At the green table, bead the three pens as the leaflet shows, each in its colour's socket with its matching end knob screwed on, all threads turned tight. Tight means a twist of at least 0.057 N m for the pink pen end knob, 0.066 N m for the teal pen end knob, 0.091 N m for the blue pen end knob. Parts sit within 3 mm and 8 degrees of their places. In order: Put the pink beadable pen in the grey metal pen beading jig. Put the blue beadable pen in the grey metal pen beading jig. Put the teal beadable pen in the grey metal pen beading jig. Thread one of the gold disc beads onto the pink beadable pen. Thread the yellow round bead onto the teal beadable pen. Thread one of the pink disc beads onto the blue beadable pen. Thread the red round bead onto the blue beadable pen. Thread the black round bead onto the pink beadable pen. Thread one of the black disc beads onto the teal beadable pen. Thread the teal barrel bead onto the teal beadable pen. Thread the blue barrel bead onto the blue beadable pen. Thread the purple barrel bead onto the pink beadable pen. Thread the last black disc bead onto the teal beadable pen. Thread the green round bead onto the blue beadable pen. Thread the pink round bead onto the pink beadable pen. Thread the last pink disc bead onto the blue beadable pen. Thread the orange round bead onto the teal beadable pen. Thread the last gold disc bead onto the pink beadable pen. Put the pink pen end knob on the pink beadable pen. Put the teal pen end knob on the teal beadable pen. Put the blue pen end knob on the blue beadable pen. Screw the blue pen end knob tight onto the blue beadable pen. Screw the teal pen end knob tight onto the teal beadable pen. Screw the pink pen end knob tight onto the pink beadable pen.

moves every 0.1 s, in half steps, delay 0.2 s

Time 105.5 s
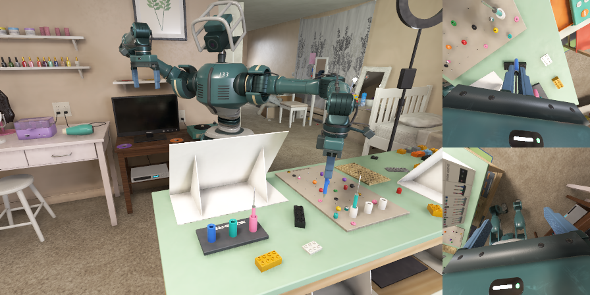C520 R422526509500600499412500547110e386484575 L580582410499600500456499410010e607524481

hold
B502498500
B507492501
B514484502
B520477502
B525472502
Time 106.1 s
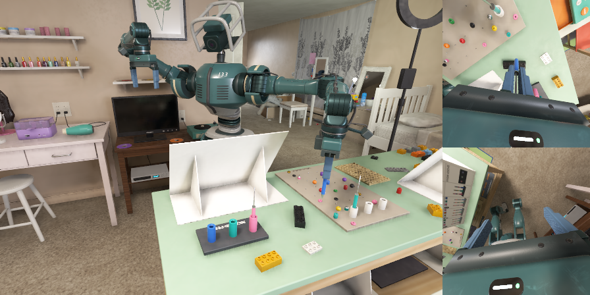C520 R418526508499600499412500547110e382484574 L577582410499600500456499410010e603524481

B527469503
B528469504
L500500500 B525471503
B521476502
B515483502
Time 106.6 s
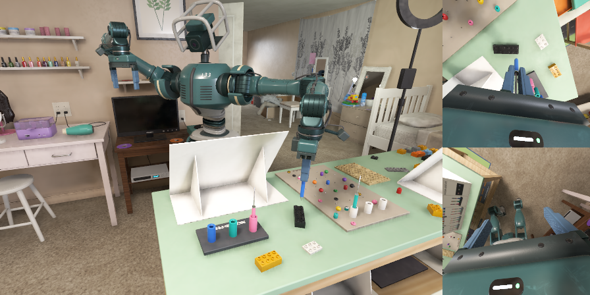C520 R398527502500600500411500546110e361484568 L558582405499600500457499410010e583524477

B509491501
hold
hold
hold
hold
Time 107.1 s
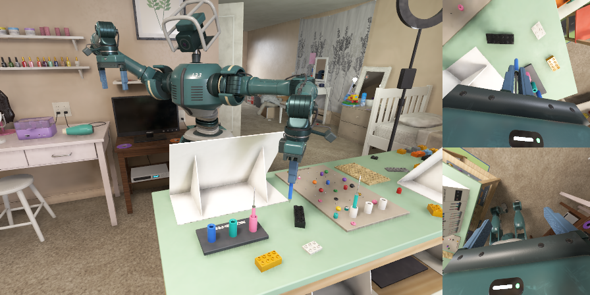C520 R392527501500600499411500546110e355484566 L552582404499600500457499410010e577524475

hold
hold
hold
L488500488500504500500
L474500474500508500500
L453500457500514500500
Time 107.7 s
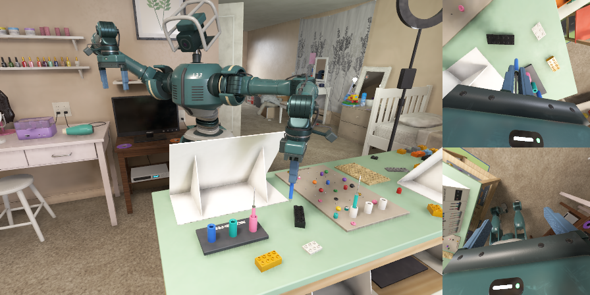C520 R392526501500600499411500546110e355484566 L552582404499600500457499410010e577524475

L436500447500520500500
L416500447500526500500
L404500454498526501500
L398500465497526499500
L394500476499526498500e425492463
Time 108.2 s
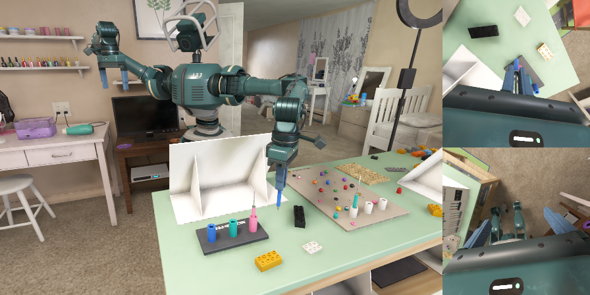C520 R392527501500600499411500546110e355484566 L535582392499600500442500419010e560523461

L390500488500524500500
L392498496498520501500
L400504500498518501500
L410508499500518500500
L428514500501518502500
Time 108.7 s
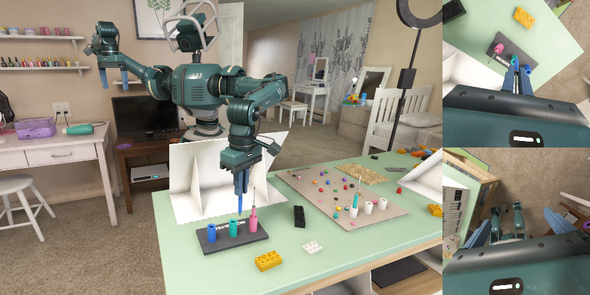C520 R392526501500600499411500546110e355484566 L504583388499600499425499434010e542522453

L448516501501516502500
L470516502500512500500
L485516500
L496512500
hold
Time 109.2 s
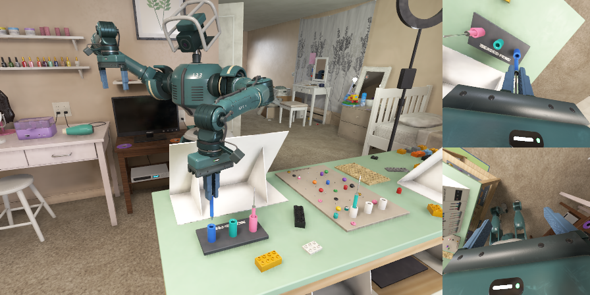C520 R392527501500600499411500546110e355484566 L492586388499600500417499444010e533525451

hold
hold
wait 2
L500502500
L500506500
L501510497e496498500
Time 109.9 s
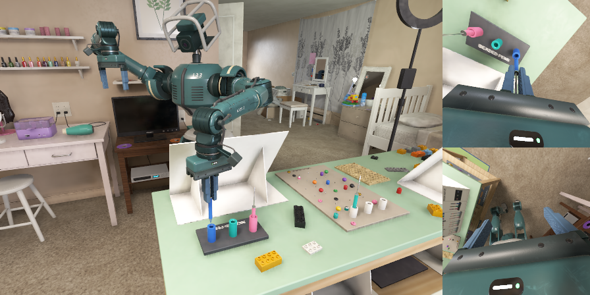C520 R392527501500600499411500546110e355484566 L492588388499600500417499444010e533525451

L501512497
L499510498
L500512500
L500512500
L501512502
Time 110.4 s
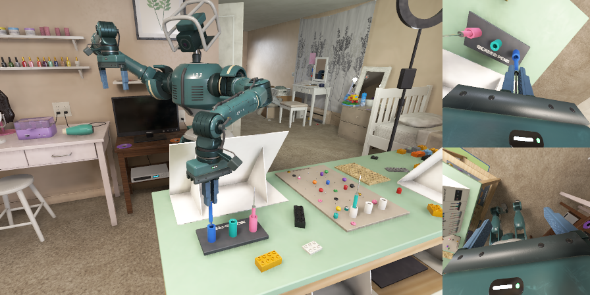C520 R392527501500600499411500546110e355484566 L492590387499600500417499444010e532526451

L500512500
L500512500
L500512500
L500510500
L500508500
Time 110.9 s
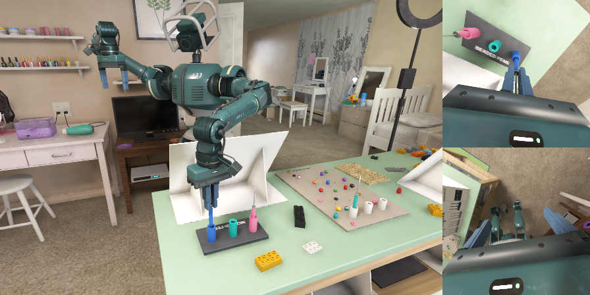C520 R392527501500600499411500546110e355484566 L492594387499600500417499444010e532527450

hold
hold
hold
L500512500
L500522500
L500530500
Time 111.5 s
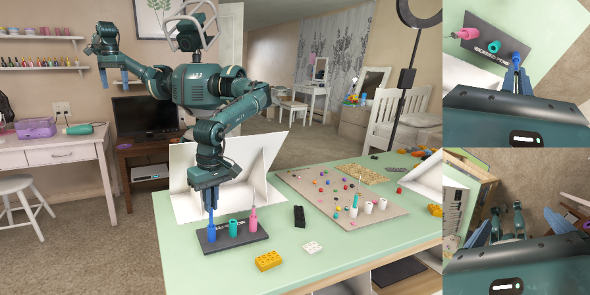C520 R392526501500600499411500546110e355484566 L492596387499600500417499444010e532528450

L499530498
L500524500
L500516500498500501520
hold
hold
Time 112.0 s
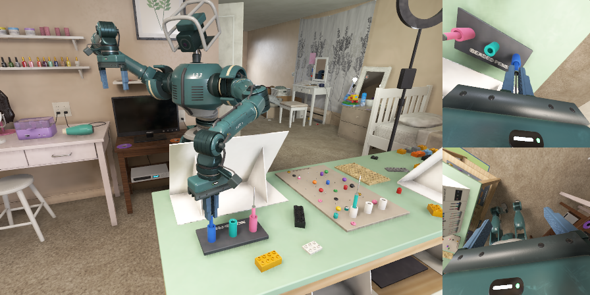C520 R392527501500600499411500546110e355484566 L492602387499600500417499444010e531532450

L500500500
L500498500
L500484500
L500464500
Re500500500 L500436500e509464501
